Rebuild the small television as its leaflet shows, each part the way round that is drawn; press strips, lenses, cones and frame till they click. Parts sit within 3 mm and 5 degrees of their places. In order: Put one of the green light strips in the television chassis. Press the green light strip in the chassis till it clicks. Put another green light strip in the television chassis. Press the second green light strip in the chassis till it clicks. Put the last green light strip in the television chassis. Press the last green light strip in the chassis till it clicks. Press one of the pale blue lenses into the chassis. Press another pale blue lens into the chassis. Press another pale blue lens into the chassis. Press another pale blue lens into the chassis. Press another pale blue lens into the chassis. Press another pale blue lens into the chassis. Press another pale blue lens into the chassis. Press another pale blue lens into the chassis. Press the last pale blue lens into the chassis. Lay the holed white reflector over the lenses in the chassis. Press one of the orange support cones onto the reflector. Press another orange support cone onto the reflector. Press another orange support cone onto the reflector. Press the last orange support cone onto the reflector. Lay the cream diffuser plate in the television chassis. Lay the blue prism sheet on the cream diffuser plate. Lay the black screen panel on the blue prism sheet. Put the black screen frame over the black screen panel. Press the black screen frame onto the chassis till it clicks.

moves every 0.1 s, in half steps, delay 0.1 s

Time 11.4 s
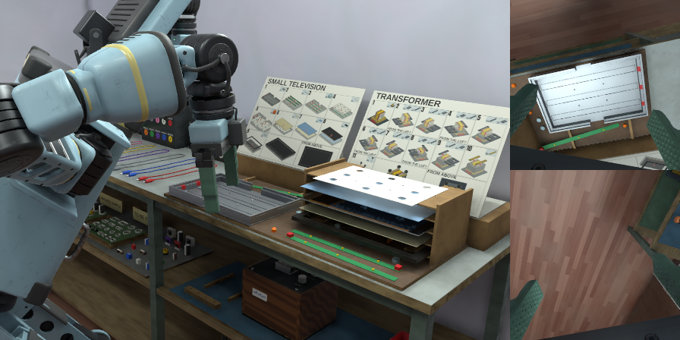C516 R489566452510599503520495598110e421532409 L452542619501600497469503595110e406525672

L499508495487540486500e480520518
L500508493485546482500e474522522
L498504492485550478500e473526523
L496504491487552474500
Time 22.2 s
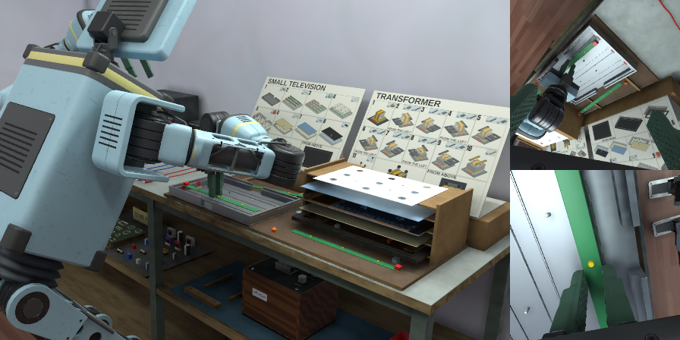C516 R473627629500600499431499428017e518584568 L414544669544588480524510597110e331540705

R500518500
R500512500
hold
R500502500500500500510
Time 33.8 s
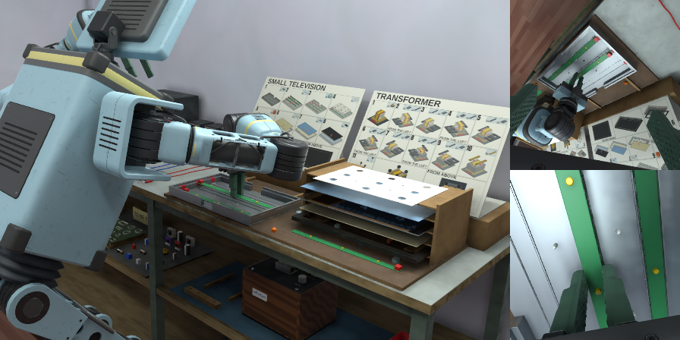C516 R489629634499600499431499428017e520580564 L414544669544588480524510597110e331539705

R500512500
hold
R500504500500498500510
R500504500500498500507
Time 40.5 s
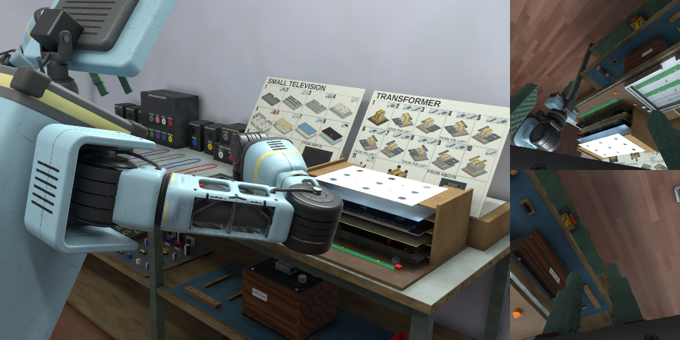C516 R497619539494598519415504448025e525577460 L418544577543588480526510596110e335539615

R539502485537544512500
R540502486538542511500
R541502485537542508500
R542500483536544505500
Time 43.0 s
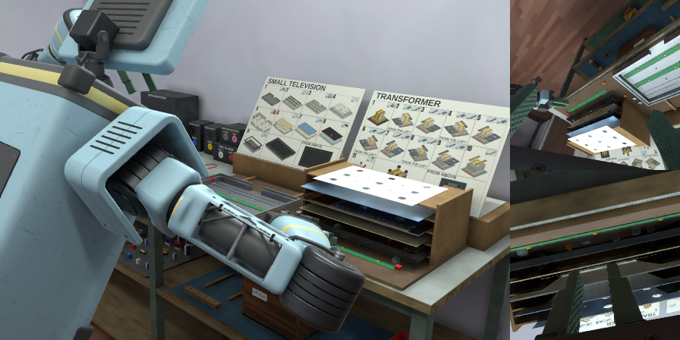C516 R547619538559536573422500563025e528588423 L434544591543588480525510596110e351539628

B523498500
hold
hold
hold
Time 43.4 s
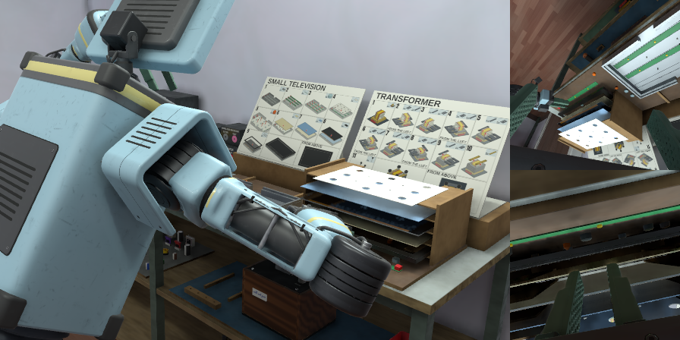C516 R556620547558536572422500563025e537588431 L443544599543588480525510596110e359539636

hold
hold
hold
hold
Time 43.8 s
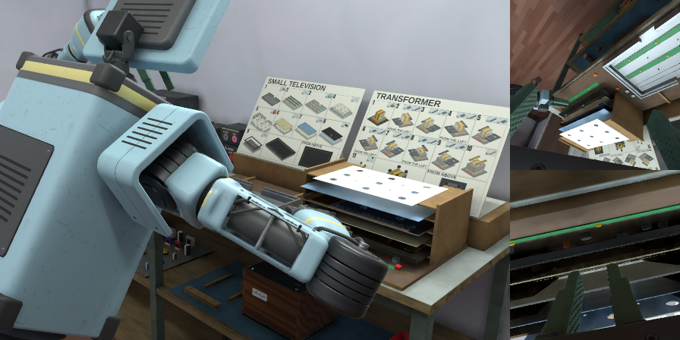C516 R555619546559536573422500563025e537588430 L442544598543588480525510596110e359539635

R516502488487502511497
R535504479473504523500
R544502472467504529500
R544502468463504532500
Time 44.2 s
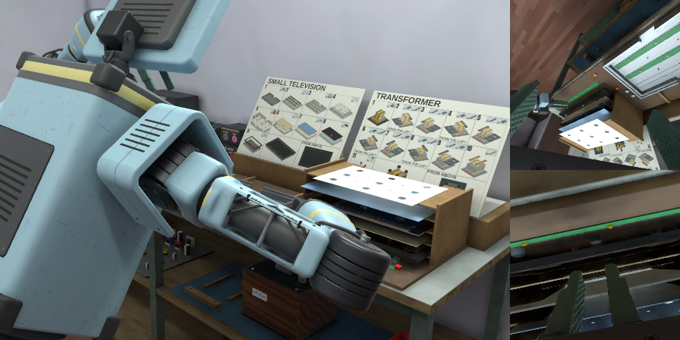C516 R559620543556548568423500564022e538584430 L442544598543588480525510596110e359539635

R546502464462504533500
R546502464461504535500
R546502464460504537500
R544500463460504537500
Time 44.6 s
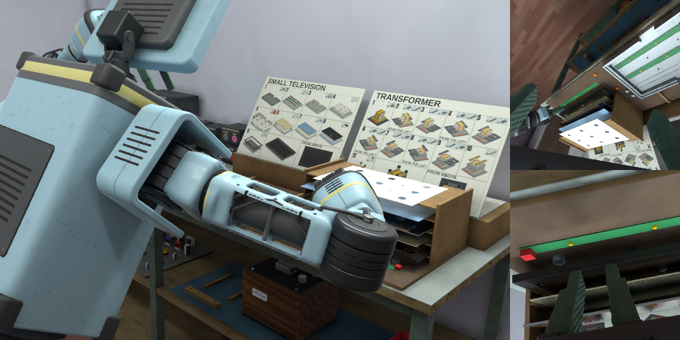C516 R569620536543576549425500566022e541578432 L442544598543588480525510596110e359539635

R542498464460504537500
R539498465461504535500
R534498469468504530500
R529498475474504524500
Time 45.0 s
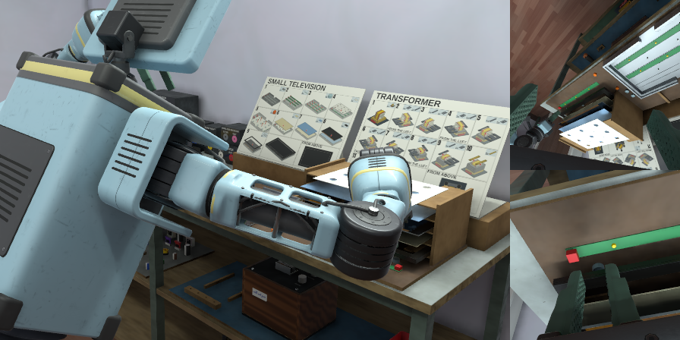C516 R579619528517597519427500568022e546578446 L442544598543588480525510596110e359539635

R516498484485502514500e509494528
Re505492512
R501500498498500499500
hold
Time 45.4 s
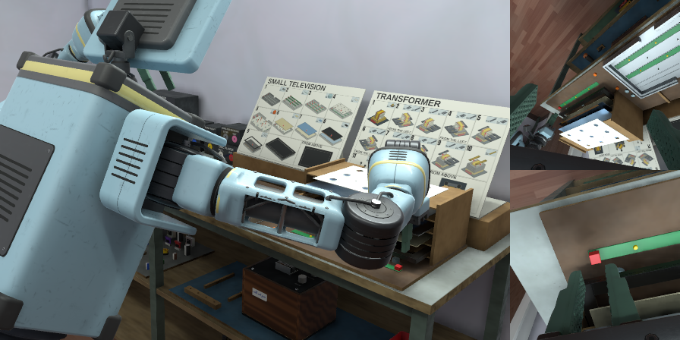C516 R582619525508599510428499569022e547577449 L442544598543588480525510596110e359539635

hold
R501514503
R504530505
R506538506
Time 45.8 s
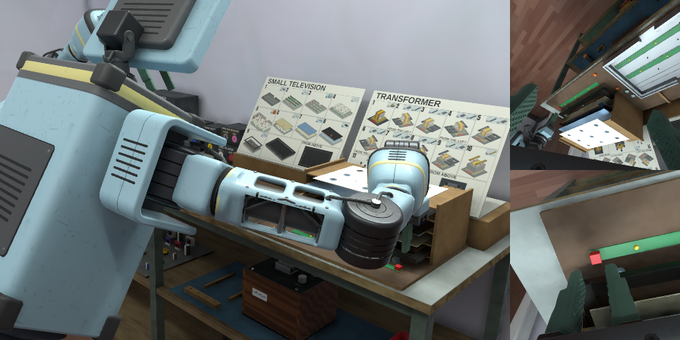C516 R583621525509599510428500569022e547578450 L442544598543588480525510596110e359539635

R506536506
R503532502
R503526502
R502522501
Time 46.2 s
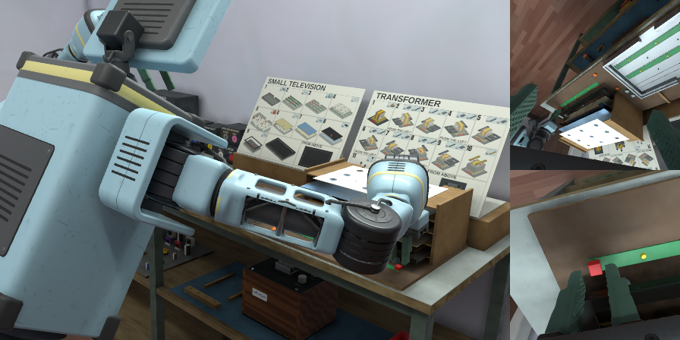C516 R584628526509599510428500569022e547580451 L442544598543588480525510596110e359539635

R501520503
R501512503
hold
hold
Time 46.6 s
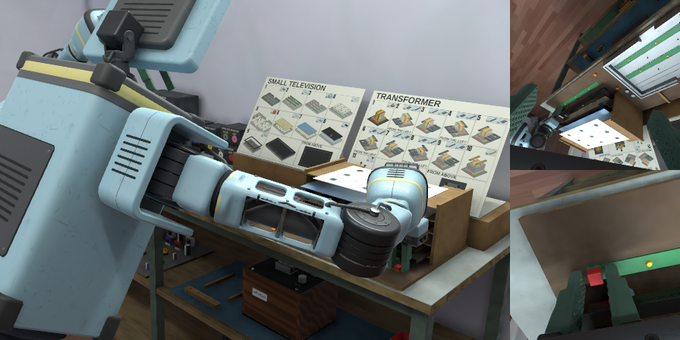C516 R584632527509599510428500569022e547582451 L442544598543588480525510596110e359539635

R500500500499500502484
hold
hold
hold
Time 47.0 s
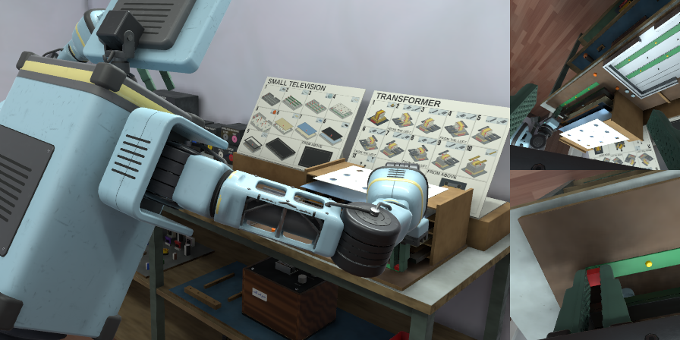C516 R584632527508599509428499569012e547582452 L442544598543588480525510596110e359539635

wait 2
R498496496
R493492492501500498500
R492496490
R492504493500500500500
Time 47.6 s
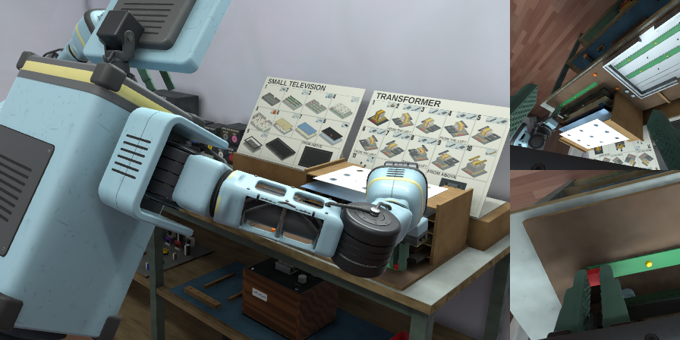C516 R583631525509599510428500569012e546581449 L442544598543588480525510596110e359539635

R496506495
R498502499500500500510
hold
hold
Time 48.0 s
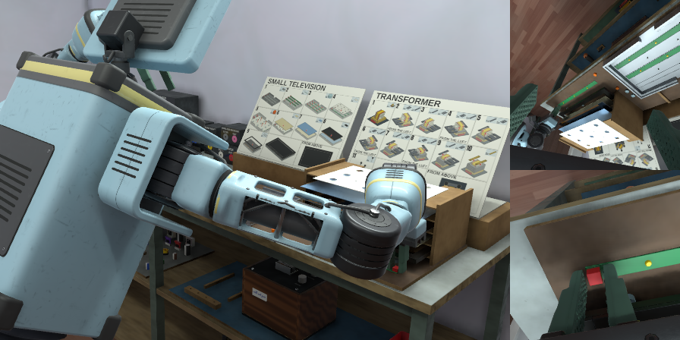C516 R582632525509599510428500569022e546582449 L442544598543588480525510596110e359539635

hold
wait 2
R498478496499496502500
R496460495497490501500
R496464495497470498500
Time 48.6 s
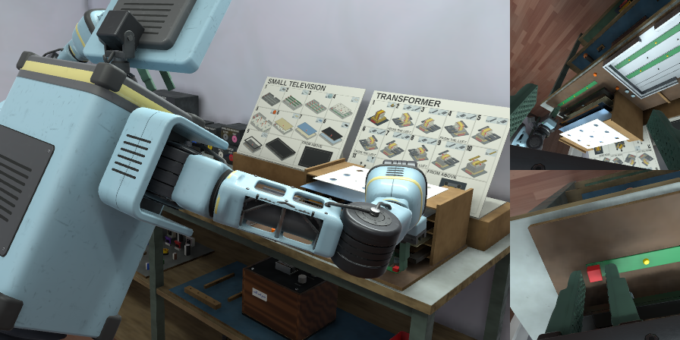C516 R582628524508599509426500568022e546581449 L442544598543588480525510596110e359539635

R497480498495450497500
R498488499492440498500e503488502
R498490499492440498500
R498490499493440496500
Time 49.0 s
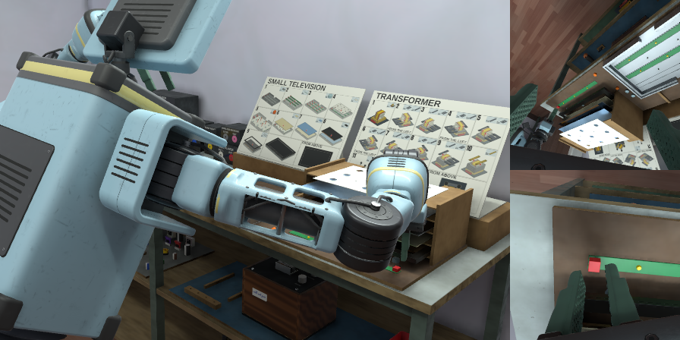C516 R581624524507599508405504531022e547578449 L442544598543588480525510596110e359540636

R498492499494440494500
R498494499494438494500
R500492500494438494500
R500492500494440494500
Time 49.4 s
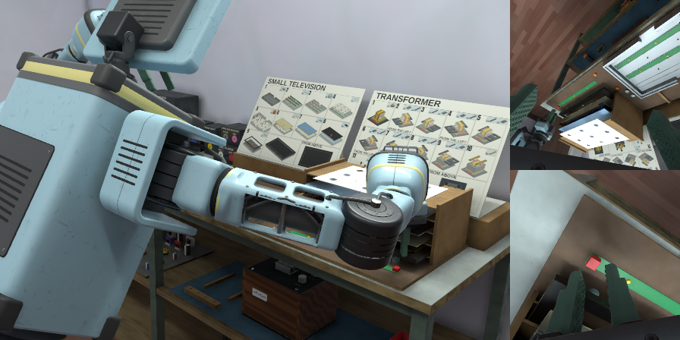C516 R581622524507599507401508485022e547577449 L442544598543588480525510596110e359540635

R497492501497440494500
R498492499497438494500
R500492500497440494500e500488493
R500492500497448494500
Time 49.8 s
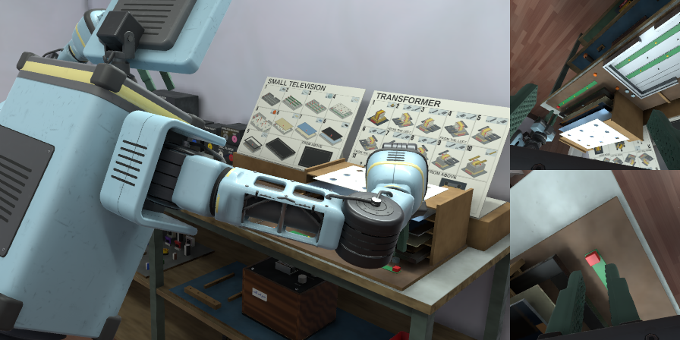C516 R581620524508599508416511448022e547577448 L442544598543588480525510596110e359540636

R500494500499460495500
R499498502499478497500
R500498500500492500500
hold
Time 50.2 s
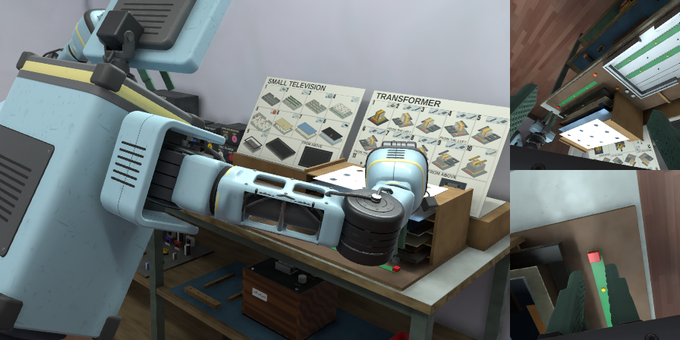C516 R581620524509599509431513428022e547575447 L442544598543588480525510596110e359539635

R500500500
R500504500
R501518503
R502532504
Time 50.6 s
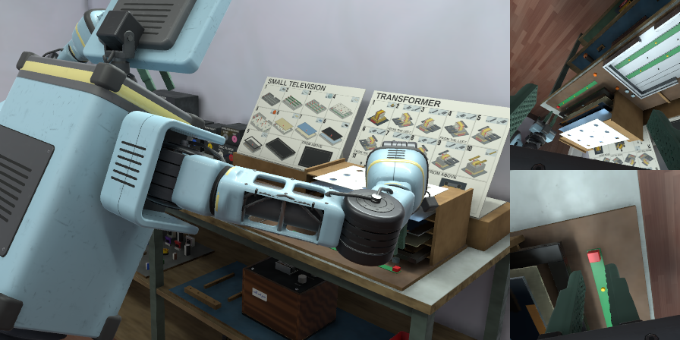C516 R581621524509599510432513428022e547575447 L442544598543588480525510596110e359539635

R504538505
R505534503
R503528502
R501524503
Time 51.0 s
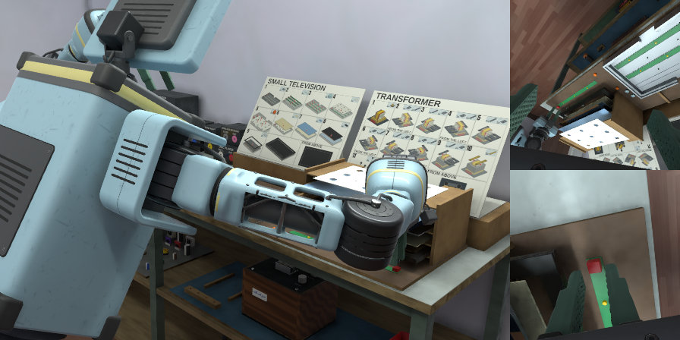C516 R582628525509599510431513428022e547578448 L442544598543588480525510596110e359539635

R501520503
R502518501
hold
R500504500
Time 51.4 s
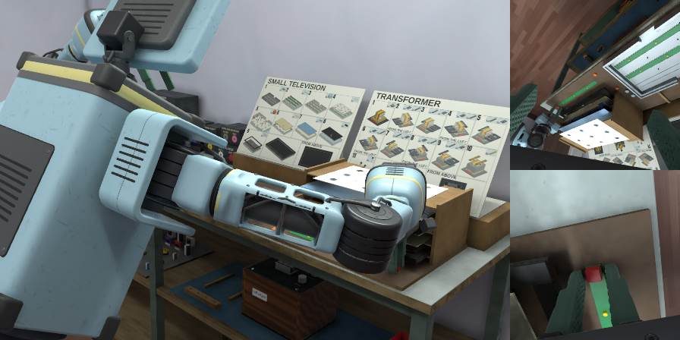C516 R582632525509599510431513428022e547579449 L442544598543588480525510596110e359539635

hold
R500500500500500500485
hold
hold
hold
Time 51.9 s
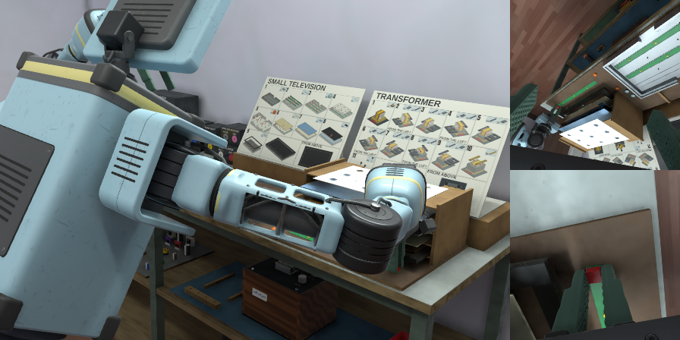C516 R582632525509599510431513428013e547579449 L442544598543588480525510596110e359539635

hold
hold
R498484496
R492466493
R480462479495502504500
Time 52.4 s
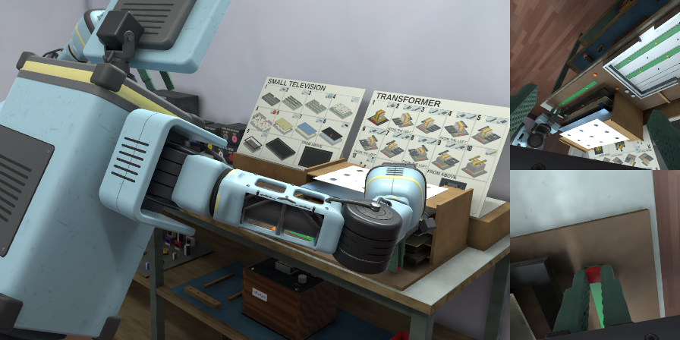C516 R581629524509599509431513428013e547578448 L442544598543588480525510596110e359539635

R468472467490502508500
R466486466492500509500
R471496469493500508500
R483500481495500504500
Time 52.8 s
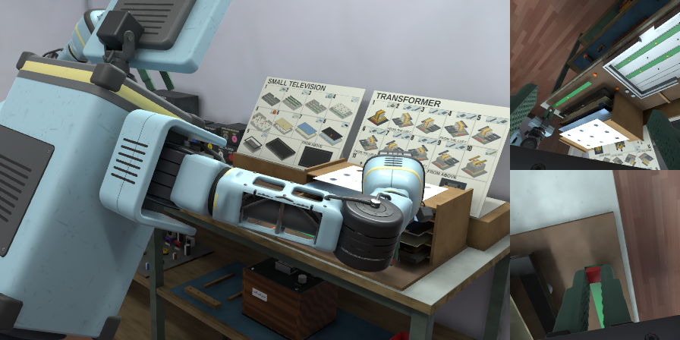C516 R576624519505600505431507428013e546576444 L442544598543588480525510596110e359539635

hold
hold
hold
B496500500
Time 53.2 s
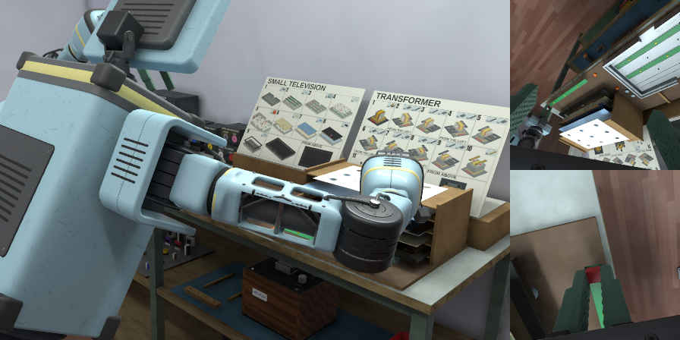C516 R574624516503600503430504428013e546576443 L442544598543588480525510596110e359539635

B484500500
B468499500
B455499500
B448499500
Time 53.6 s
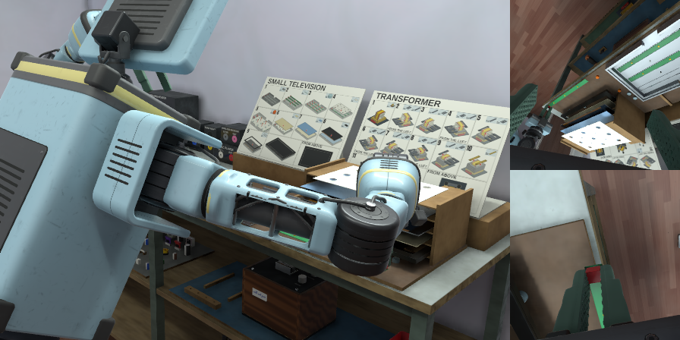C516 R570625512502600502430503428013e541576438 L438544594543588479525510596110e354539631

B448499501
B454499501
B467500500
B483500500
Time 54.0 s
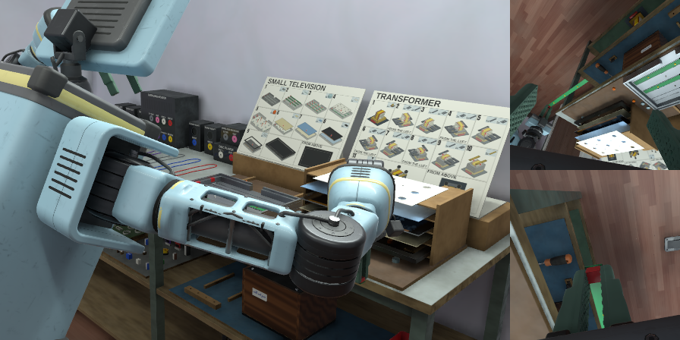C516 R553624494503600503431504428013e524576420 L420544575544588480525509596110e337539612

hold
hold
hold
hold
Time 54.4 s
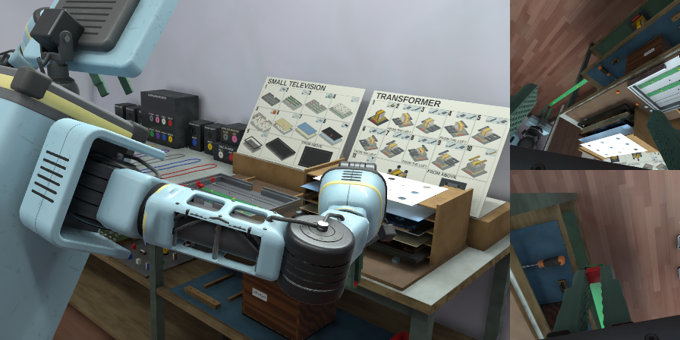C516 R552625493503600502431504428013e523576419 L419544575543588480525510596110e336539612

hold
hold
hold
R491498488500518500500
